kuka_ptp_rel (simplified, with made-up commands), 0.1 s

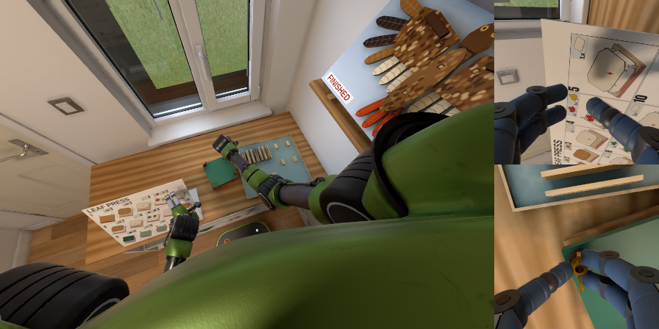R joints -21 16 67 -23 -49 -142, 598 -60 879, 0 0 -100, -99 13 0, 5, tips 0 -12 145, 12 11 146, -12 10 146. L joints -30 -39 133 -26 -79 47, 365 229 1050, 87 33 -37, -39 0 -92, 18, tips 0 18 146, 12 -17 146, -12 -17 147. Torso joints 787. Base. Head -20 64. Camera 90 -20 1771, 40 -15 -90, -34 -94 0

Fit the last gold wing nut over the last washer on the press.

R: PTP_REL {A1 -0.07, A2 0.06, A3 -0.47, A4 -0.19, A5 0.35, A6 0.30}
R: GRIP(0.0)
L: GRIP(17.7)
